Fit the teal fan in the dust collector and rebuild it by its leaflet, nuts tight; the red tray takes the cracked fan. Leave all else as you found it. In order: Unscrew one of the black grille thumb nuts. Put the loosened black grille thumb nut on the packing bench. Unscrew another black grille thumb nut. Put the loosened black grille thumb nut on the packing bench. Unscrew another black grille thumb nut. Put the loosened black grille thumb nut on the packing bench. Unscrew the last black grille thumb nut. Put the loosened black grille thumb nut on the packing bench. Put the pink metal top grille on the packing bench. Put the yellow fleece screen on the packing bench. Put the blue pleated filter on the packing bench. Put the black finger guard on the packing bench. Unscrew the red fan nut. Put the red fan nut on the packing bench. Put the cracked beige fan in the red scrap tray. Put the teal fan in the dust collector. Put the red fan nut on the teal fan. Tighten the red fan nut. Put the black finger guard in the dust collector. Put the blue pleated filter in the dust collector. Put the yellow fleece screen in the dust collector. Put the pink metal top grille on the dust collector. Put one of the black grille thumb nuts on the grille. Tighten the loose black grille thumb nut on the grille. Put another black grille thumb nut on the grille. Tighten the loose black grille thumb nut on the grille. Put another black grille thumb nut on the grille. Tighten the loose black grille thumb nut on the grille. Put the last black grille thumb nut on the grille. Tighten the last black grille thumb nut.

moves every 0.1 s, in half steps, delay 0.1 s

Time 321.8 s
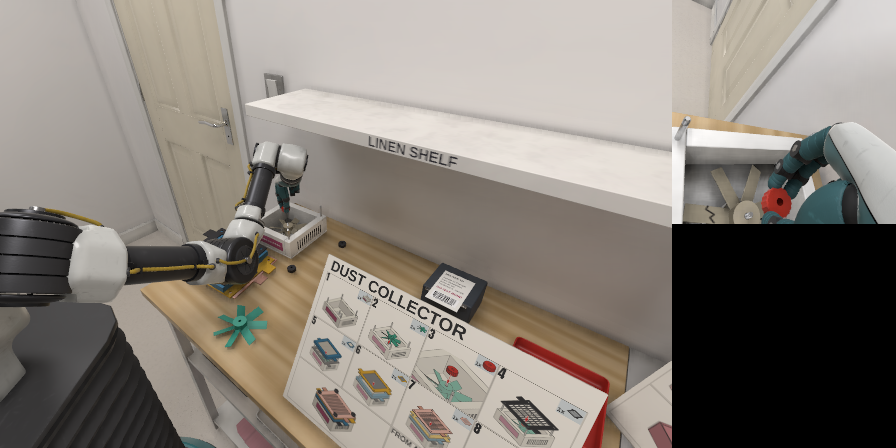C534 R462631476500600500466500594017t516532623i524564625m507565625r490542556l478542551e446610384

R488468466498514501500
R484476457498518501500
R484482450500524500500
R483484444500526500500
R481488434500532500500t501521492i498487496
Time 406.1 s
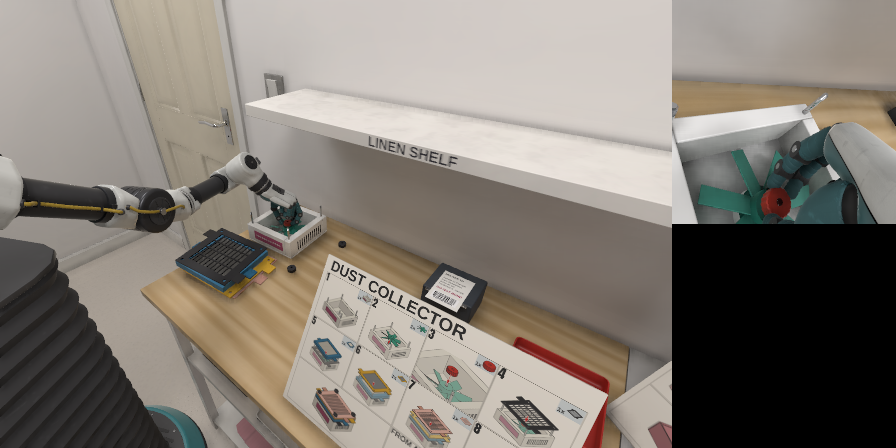C534 R462646476500600500600500506019t514531624i524564626m506565625r491540558l479541553e399590403

R498496494500430500500
R498496497500416500500
R499496498500408500500t500497500i500502500m500499500r500500502l501500501
R499496498500402500500m499499500r500500503l500500503
R499496498501402502500i499501499m499500500r500500504l500500503
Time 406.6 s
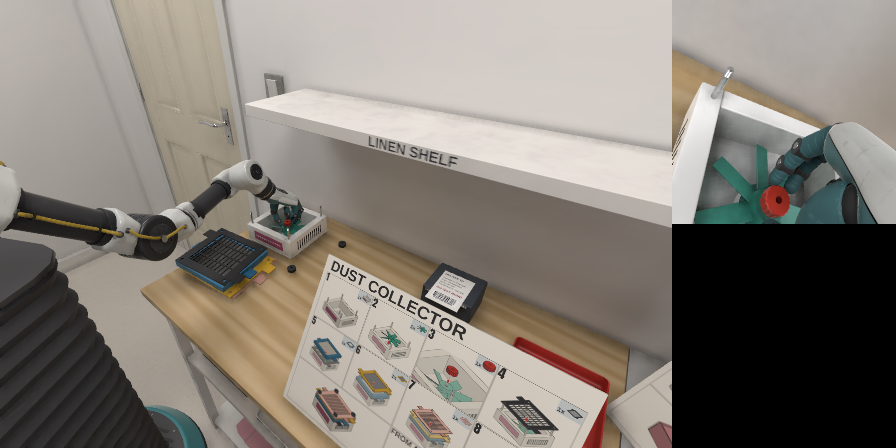C534 R462646476501600499579500562028t514527624i525569626m507570625r491540559l478540554e403601391

R499496498501404502500t501504501i499493500m499496501r499501506l500499505
R500494500501408502500i499494500
R500494500501410502500
R499494498501426502500t500502499i500497499m500499499
R498494497501458502500t501509497i499494498m500497498r500500499l500501499
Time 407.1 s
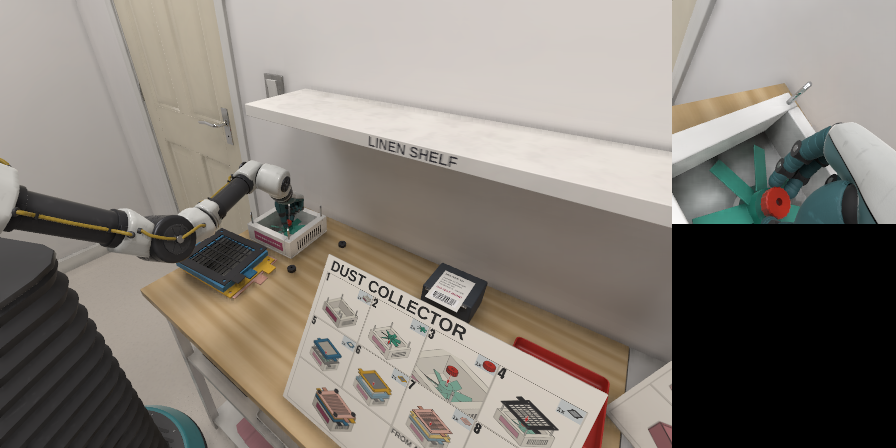C534 R463646476501600500507500600022t515529625i524566626m506566626r490540566l479539560e415596387

R495494496499502503500t502518494i499490497m500493497r500500497l501500497
R496494498500546500500t502524491i498487496m500489496
R496494498500574500500r500500497l501501497
R496494498502586499500i498486496m500489496r500500497l501501497
R497494499502592499500m500488495
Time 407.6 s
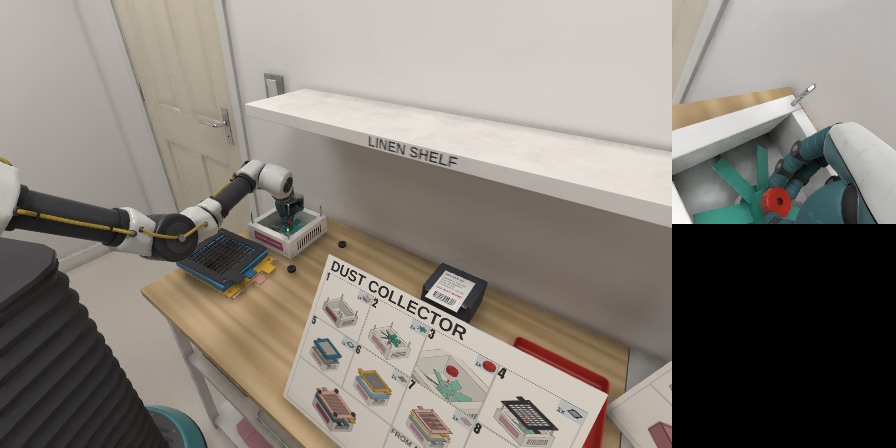C534 R462646476500600500517500598017t514532623i524564625m506565625r490540563l479539557e414598386

R497494499499596498500r500500497l500500498
R497494499499598498500t504522492m499488495r500501497l500500498
R497494499499598498500
R497494499501596497500r500501497l500501498
R497494499499590498500
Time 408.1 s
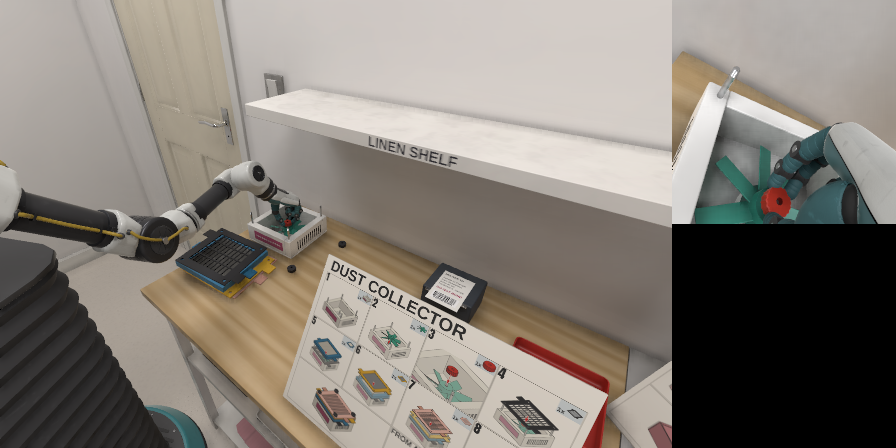C534 R462646476500600500580500560017t515532624i524564626m506564625r490541559l479540553e402600392

R497494499499572498500t502512497i499493498m500494498r500500499
R497494499500540500500t500501500i500499500m500499500r500500501l500499501
R498494497500500500500t500498500i500502500m500502500l500499501
R498494497500460500500t500497500i500505500m500504500
R497496495500434500500t500495500i500506500m500506500r500500502l500500502
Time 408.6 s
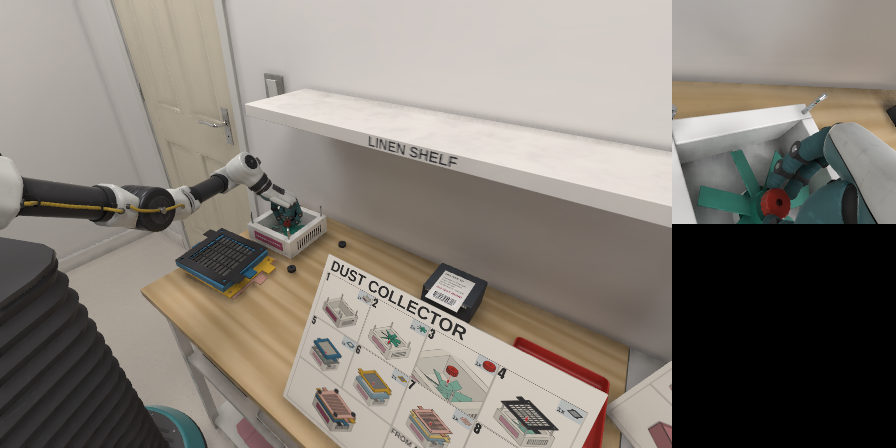C534 R462646476500600500600500508020t514530624i525565626m506565625r490541558l478540553e399591403

R498496497500420500500t500494500i499505500m500506500r500500503
R499496496500410500500i499502500m500502500r500500504
R499496498500404500500t501498500r500500504l500500502
R499496498500402500500
R499496498501402502500t500503500i500496499m501498500r500499504l501499505
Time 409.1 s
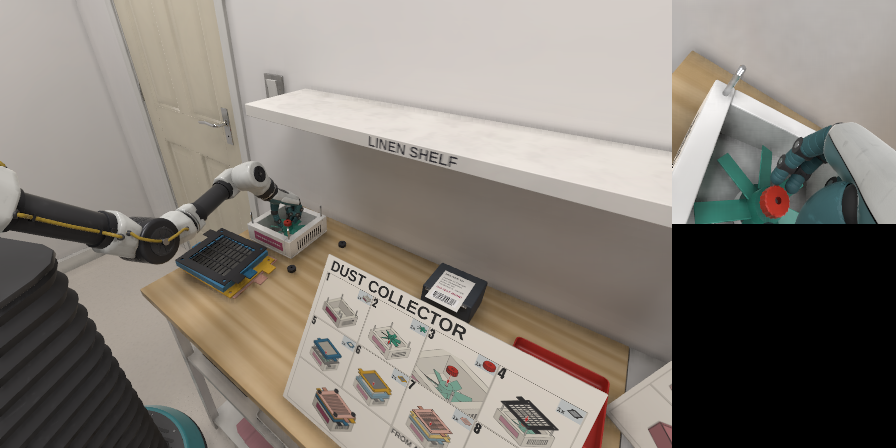C534 R462646476501600499570500571032t515523624i524570626m506570625r490541562l478540555e404602389

R499496498501406502500t500505500i500494499m501496500
R500494500501410502500i500494500m500496500
R500494500501420502500t500504500i500501500m500496500
R499494498501450502500t500504500m500496500
R496494498501488502500t500501500i500498500m500499500
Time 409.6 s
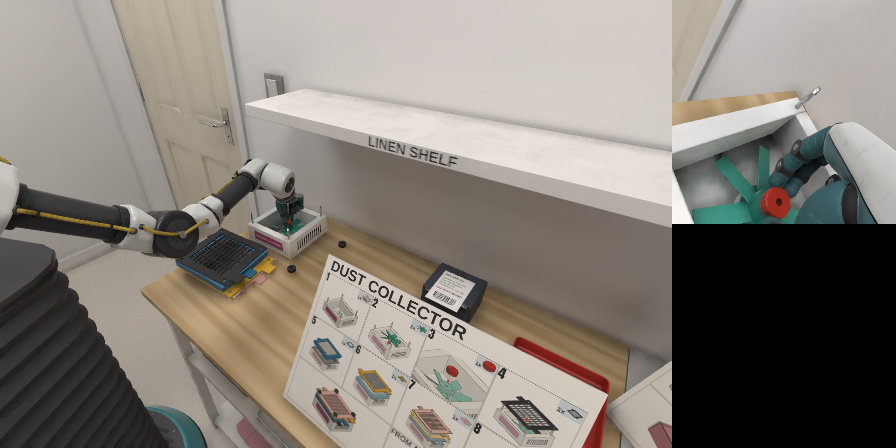C534 R463646476502600500498500600023t515528624i524566626m506566625r490540566l479539560e417594388

R495496496501532502500t501510497i499492498m500496498r500500498l500500498
R495496496501566502500t501516495i499488498m499493497r500500497
R495496496500584500500t502517494i499490497m499492496l501500497
R494496499500592500500t503518494i498489497m499490496r500500497l501501497
R496496501500596500500t503519493i498488496m500489496r500500497
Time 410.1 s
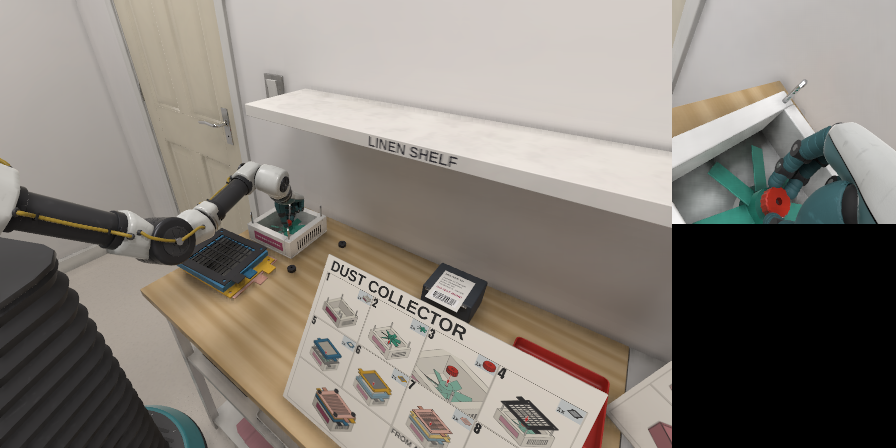C534 R462646476500600500527500596018t514532623i524565625m506565625r490540564l479539558e413600386

R496496501499598498500t503520493i498487496m500489496r500500497l500500498
R496496501499600498500r500500497l500500498
R496494501501596497500l500500498
R497494499501592497500r500500497l500501498
R497494499499580498500
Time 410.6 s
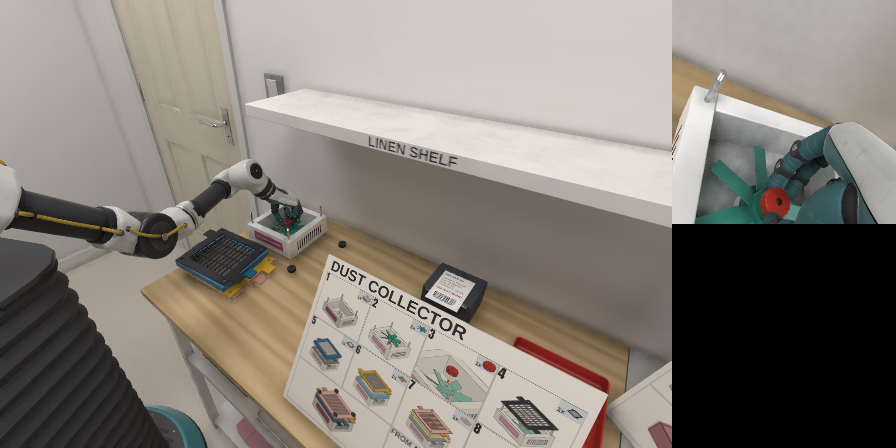C534 R462646476500600500590500543017t514532624i524564625m506564624r490540560l479540554e401599394

R497494499499552498500
Rt504519493i498490497m500492497r499501498l500501498
R498494497500504500500t504514496i498493498m500494498
hold
Rt504517494i498491497m500492497r500502499l500501499
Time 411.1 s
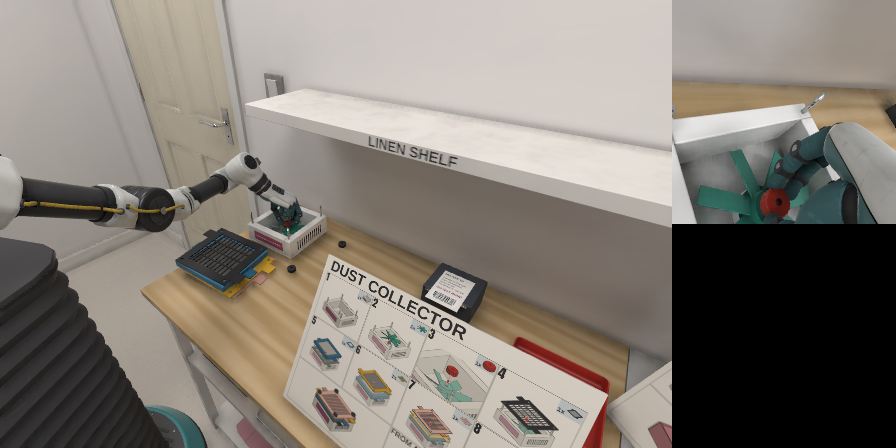C534 R462646476500600500600500505017t514532624i524564625m506564625r490541557l478541551e399590403

Rt504519493i498489496m500491496
Rt504521492
Rt502510497i499495498m500495498r500500501
Rt500499500i500501500m499500500r500499500l500499500
R497494499500482500500t500497500i500503500m500503500
R497496499500452500500t500496500i500504500m500505500
R498496497500428500500t500496500i500504500
